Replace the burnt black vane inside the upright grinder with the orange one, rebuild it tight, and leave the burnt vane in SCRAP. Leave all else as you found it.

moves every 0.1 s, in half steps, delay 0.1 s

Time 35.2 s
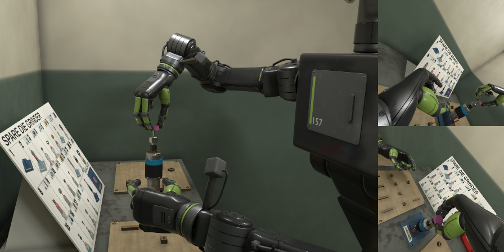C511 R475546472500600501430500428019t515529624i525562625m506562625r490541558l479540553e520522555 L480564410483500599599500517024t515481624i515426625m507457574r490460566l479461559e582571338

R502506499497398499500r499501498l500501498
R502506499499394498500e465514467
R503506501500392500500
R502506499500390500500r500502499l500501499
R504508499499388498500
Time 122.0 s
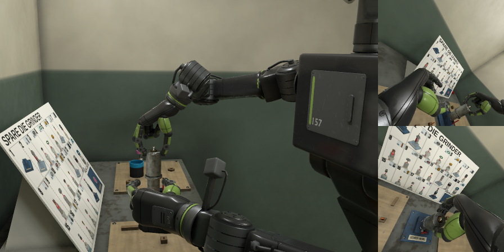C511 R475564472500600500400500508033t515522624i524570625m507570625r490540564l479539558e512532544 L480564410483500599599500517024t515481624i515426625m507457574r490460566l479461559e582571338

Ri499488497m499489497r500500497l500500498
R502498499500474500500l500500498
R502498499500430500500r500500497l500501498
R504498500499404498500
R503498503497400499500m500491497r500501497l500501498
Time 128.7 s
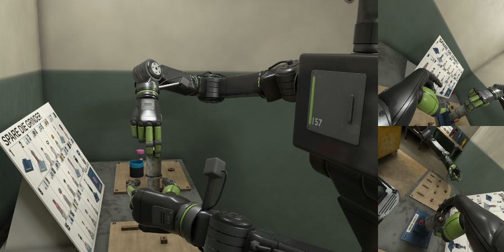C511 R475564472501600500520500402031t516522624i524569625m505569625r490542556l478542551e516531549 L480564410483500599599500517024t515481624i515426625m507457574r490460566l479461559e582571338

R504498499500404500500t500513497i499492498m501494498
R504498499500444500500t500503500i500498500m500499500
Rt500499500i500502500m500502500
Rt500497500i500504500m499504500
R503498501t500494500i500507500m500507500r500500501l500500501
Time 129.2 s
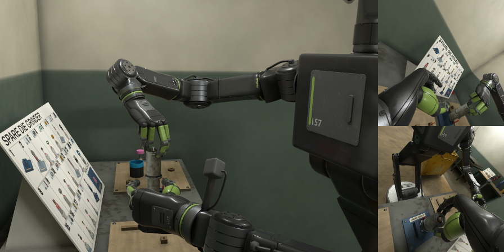C511 R475564472500600499576499435034t516521624i524570626m505570625r490542556l478542551e505533535 L480564410483500599599500517024t515481624i515426625m507457574r490460566l479461559e582571337

Rt499492500i500508500m500508500r500500503l501498503
Rt499495500m501506500r500499503l501497503
Rt499498500r500498507l500499502
Rl501498503
Rt500501500l500501504
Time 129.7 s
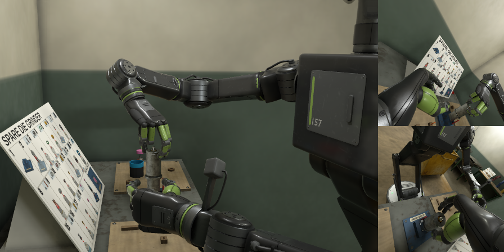C511 R475564472500600500576500435051t515514624i524579625m506579625r490541561l479539554e505533535 L480564410483500599599500517024t515481624i515426625m507457574r490460566l479461559e582571337

R504498499501514502500r500500502
R502498499503556501500r500500502l500501503
R503498501502592499500
R503496503501608502500e560482579
R503496501499608503500
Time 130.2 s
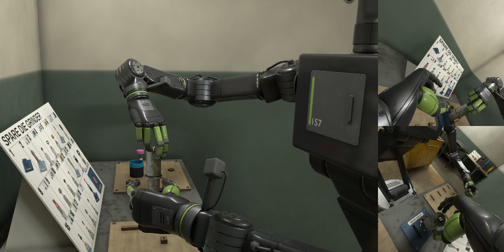C511 R475564472500600501546501411050t515514624i524579625m506580625r490540566l479540559e511533543 L480564410483500599599500517024t515481624i515426625m507457574r490460566l479461559e582571337

R504498499499602503500
R503498497499598503500
R501496497498594501500
R501496497500590500500
R503498497501590502500
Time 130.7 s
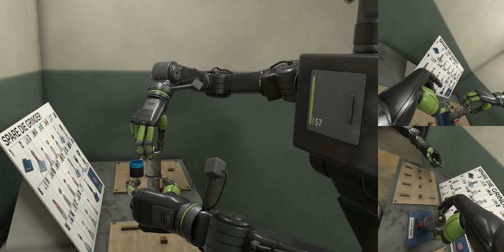C511 R475564472500600501453501412050t515514624i524579625m506580625r490540566l479540559e524527557 L480564410483500599599500517024t515481624i515426625m507457574r490460566l479461559e582571338

R504498499501592502500
R504496499501596502500
R501496497501602502500
R501496497501598502500
R501496497503560501500
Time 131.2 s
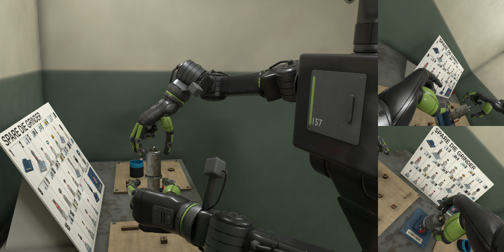C511 R475564472500600500402500482050t515514624i524579625m506580625r490540566l479540559e517531550 L480564410483500599599500517024t515481624i515426625m507457574r490460566l479461559e582571338

R502498499502520499500
hold
Rt500505500i500495500m500495500
hold
Rt500505500i500495500m500495500
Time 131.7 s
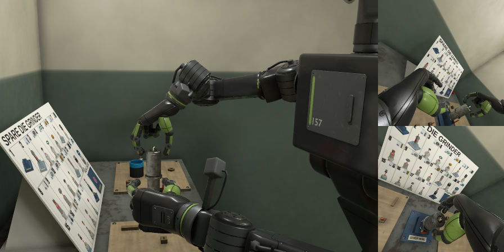C511 R475563472500600500400500508048t515515624i524578625m506579625r490540566l479540559e512533544 L480564410483500599599500517024t515481624i515426625m507457574r490460566l479461559e582571338

Rt500504500i500495500m500495500
Rt500504500i500495500m500495500
Rt500504500i500495500m500495500
Rt500499500i500494500m501500500
Rt500505499i499497499m500498499
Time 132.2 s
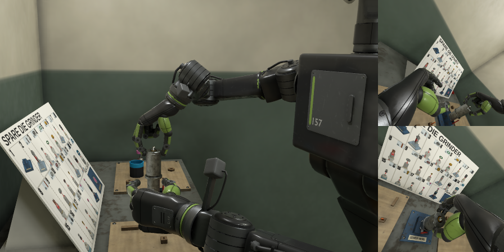C511 R475564472500600500400500508035t515521625i524571626m506571625r490540566l479540559e512533544 L480564410483500599599500517024t515481624i515426625m507457574r490460566l479461559e582571338

Rt501514497i499495498m500494498r500500498l500500498
Rt501517496i499494498m499493498r500500497
Rt501513498i499494499m500495499l501500497
Rt501514497i499493499m500493498r500500497
R504496499500490500500r500500497l501501498
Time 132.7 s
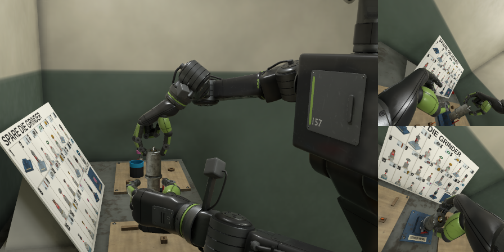C511 R475564472500600500400500508033t515522624i524570625m506571625r491540564l479540557e512533544 L480564410483500599599500517024t515481624i515426625m507457574r490460566l479461559e582571338

R504498499500448500500l500500498
R504498500499410498500r500500497l500500498
R503498503499400498500t500515497i499492498l500500498
R503498501498402501500t500518495i499490497m500491497r499500497l500501498
R502498499497404499500t500520495i499489497r499501498l500501498
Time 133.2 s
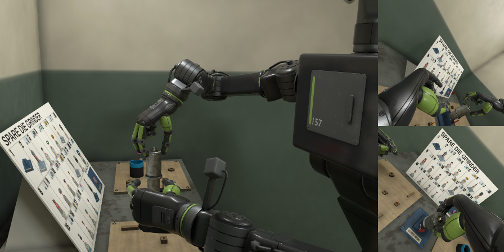C511 R475564472501600501411501455032t516522624i524570625m506570625r491540560l479540554e521529554 L480564410483500599599500517024t515481624i515426625m507457574r490460566l479461559e582571338

R502498499497408499500l500501498
R502498499497408499500r500501499
R502498499497406499500r500501499l500501499e473510476
R502498499497402499500
R502498499498398501500
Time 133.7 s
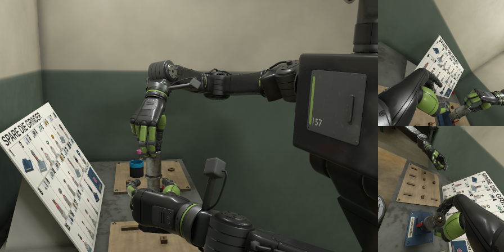C511 R475563472500600501479501402032t516523624i524569625m507570625r490541557l478542551e521529555 L480564410483500599599500517024t515481624i515426625m507457574r490460566l479461559e582571338

R502498499500392500500r500501499
R502498499500390500500
R504498499500400500500t500514497i499493499m499493498e445504423
R504498499500440500500t500504500i500498500m500498500
Rt500499500i500501500m500501500r500499501
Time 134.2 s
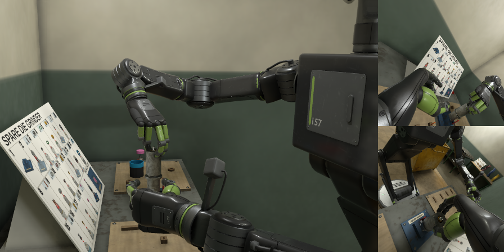C511 R475563472500600499570500429032t515523624i524569625m506571625r490542556l478542551e507534537 L480564410483500599599500517024t515481624i515426625m507457574r490460566l479461559e582571338

Rt500497500i500503500m500503500
Rt500495500i500506500m500505500
R502498499t500493500i500509500m500508500r500498503l500500503
Rt500495500i500506500m500506500r500499506l501498505
Rm500503500r500500504l501497504
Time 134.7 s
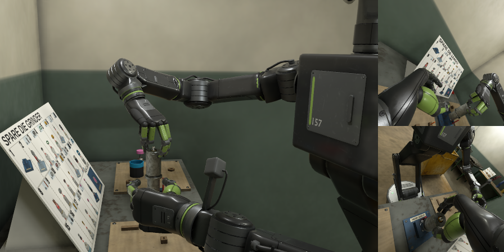C511 R475563472500600500576500435044t515517625i524576626m506576625r490540558l478542552e505533535 L480564410483500599599500517024t515481624i515426625m507457574r490460566l479461559e582571337

Rr500500503l500498504
Rr500500502l500499504
R502498499500510500500r500500502l500499502
R502498499500550500500r500500502l500500502
R503498501503590501500r500500502
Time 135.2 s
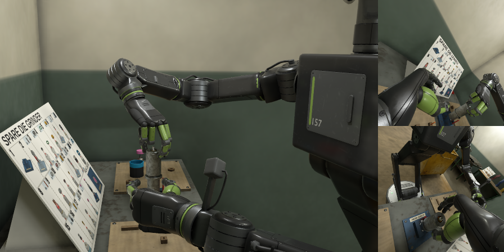C511 R475563472500600500574500433050t515514624i524579626m506580625r490540564l479539559e506534535 L480564410483500599599500517024t515481624i515426625m507457574r490460566l479461559e582571337

R503498503501608502500
R504498500499610503500
R504496499499604503500e553472558
R503496497500598500500
R501496497500594500500
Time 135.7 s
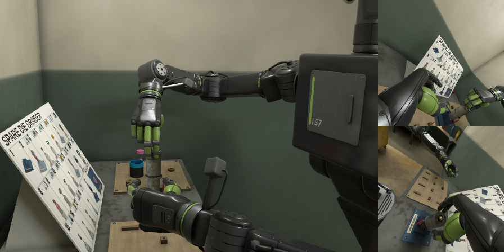C511 R475564472500600501489501401050t515514624i524579626m506580625r490540565l478539560e520530554 L480564410483500599599500517024t515481624i515426625m507457574r490460566l479461559e582571337

R501498497499592503500
R503496497499592503500
R504496499501594502500
R502496499501596502500
R501498497500602500500
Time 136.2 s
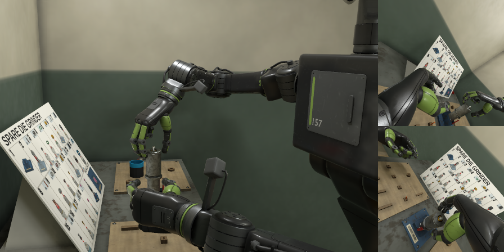C511 R475564472500600500416500446050t515514624i524579626m506580625r490540566l478539560e523528556 L480564410483500599599500517024t515481624i515426625m507457574r490460566l479461559e582571337

R501498497502598499500
R503496497503560501500
R504496499
hold
hold
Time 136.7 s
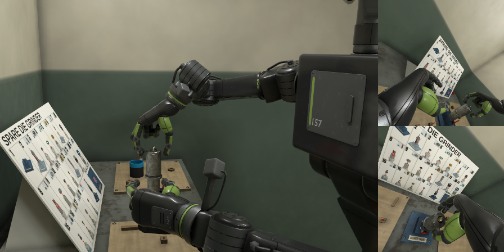C511 R475563472500600500400500508050t515514624i524579626m506580625r490540566l478539560e512533544 L480564410483500599599500517024t515481624i515426625m507457574r490460566l479461559e582571337

hold
Rt500501500i500499500m500499500
Rt500505500i500495500m500495500
hold
Rt500505500i500495500m500495500
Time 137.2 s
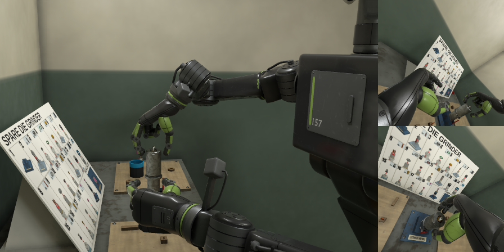C511 R475563472500600500400500508047t515515624i524577626m506578625r490540566l478539560e512533544 L480564410483500599599500517024t515481624i515426625m507457574r490460566l479461559e582571337

Rt500504500i500494500m500495500
Rt500504500i500494500m500495500
Rt500504500i500494500m500495500
Rt500501500i499498500m500499500
Rt501510498i499495499m500497499r500501499l501500499
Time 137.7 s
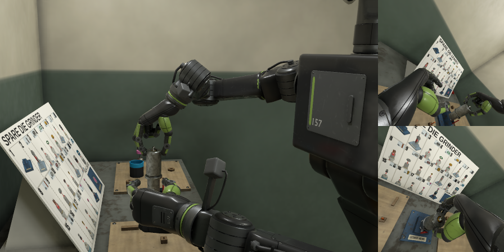C511 R475563472500600500400500508035t515520625i524570626m506571625r490540566l478539560e512533544 L480564410483500599599500517024t515481624i515426625m507457574r490460566l479461559e582571337

Rt501518496i498492498m500493498r500500497l501500497
Rt502523494i499489497m499491497
Rt502521495r500500497l501500497
Rt502522494i499487496m499489496r500500497l501500498
R502498499500478500500r500500497l501500498
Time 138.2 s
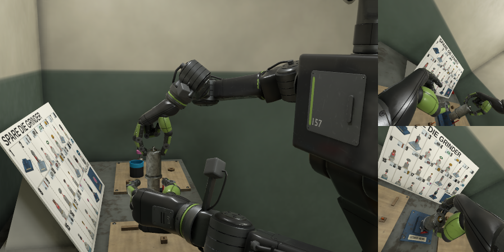C511 R475563472500600500400500508032t515522624i524569626m506570625r490540562l479539557e512533544 L480564410483500599599500517024t515481624i515426625m507457574r490460566l479461559e582571337

R502498499500440500500i498488497r500500497l500500498
R503498501499416498500
R503498503497410499500r499501498l500500498
R503498501498410501500
R502498499498410501500
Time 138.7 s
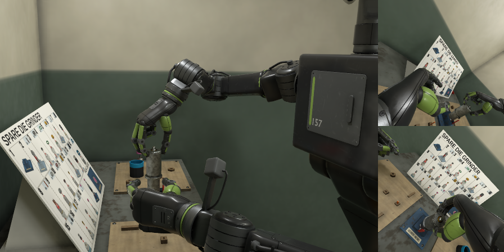C511 R475563472501600501411501454032t515522624i524569625m506570625r490540559l479539554e521529555 L480564410483500599599500517024t515481624i515426625m507457574r490460566l479461559e582571337

R502498499497434499500r500501499l500501499
R502498499498472501500
R502498499498494501500
Rr500501499l500501499
hold
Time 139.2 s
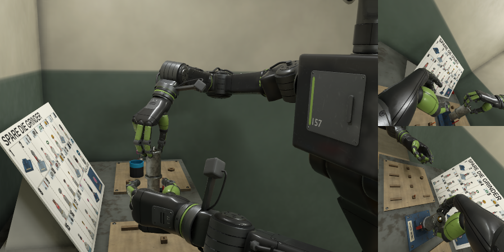C511 R475563472500600500442500419032t515522624i524569625m506570625r490541557l479540552e525528557 L480564410483500599599500517024t515481624i515426625m507457574r490460566l479461559e582571337

hold
Rr500501499l500501499
R502496499
hold
R502494499
R504492499
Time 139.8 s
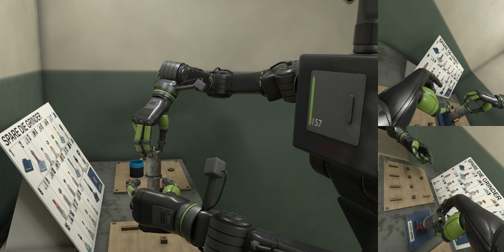C511 R475563472500600500442500419032t515522624i524569625m506570625r490543556l478542551e525528557 L480564410483500599599500517024t515481624i515426625m507457574r490460566l479461559e582571337

R504492499
R504492499
R502492499
R502492499
hold
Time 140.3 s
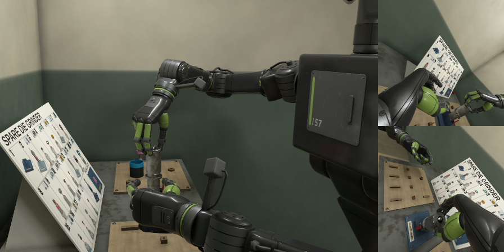C511 R475562472500600500442500419032t515522624i524569625m506570625r490543556l478542551e525528557 L480564410483500599599500517024t515481624i515426625m507457574r490460566l479461559e582571337

R504494499
R504496499
hold
hold
R502482499
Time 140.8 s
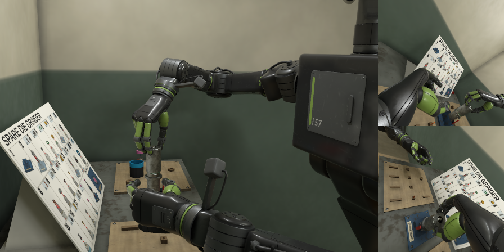C511 R475561472500600500442500419032t515522624i524569625m506570625r490543556l478542551e524528557 L480564410483500599599500517024t515481624i515426625m507457574r490460566l479461559e582571337

R502460499
R502444499
R503442497
R503442497e485484489
R502442499
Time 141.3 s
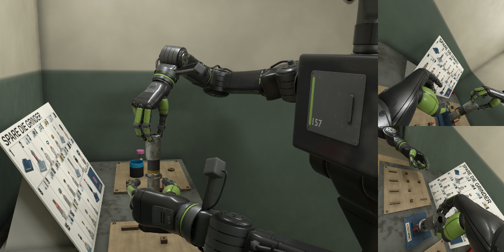C511 R475551472500600500442500419032t515522624i524569625m506570625r490543556l478542551e522526556 L480564410483500599599500517024t515481624i515426625m507457574r490460566l479461559e582571337

R502452516
R506472541
R506490569
R507506594
R506514607
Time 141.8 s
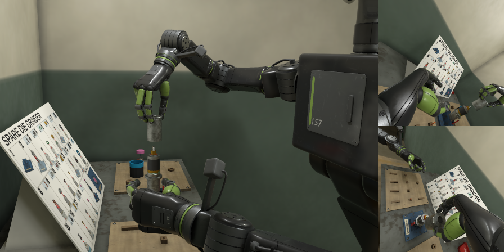C511 R475542481500600500442500419032t515522624i524569625m506570625r490543556l478542551e527522560 L480564410483500599599500517024t515481624i515426625m507457574r490460566l479461559e582571338

R506516607
R507520603502500499500t501522494i498488497m501489497
R506524595
R506538584
R505554571
